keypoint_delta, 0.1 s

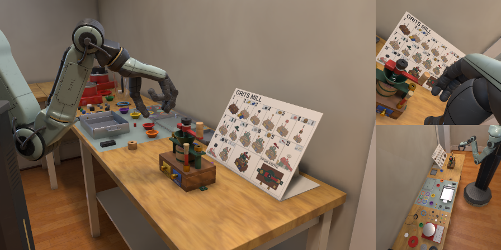R -92 248 853, 17 98 7, 91 -18 38, 39, tips 20 27 149, 31 85 150, 8 85 150, -13 48 80. Base. Camera 1327, 0 33 94, 100 0 0

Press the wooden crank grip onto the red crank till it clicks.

R547506523484500491493505495t500500500i500500500m500500500r500500499 B500500500
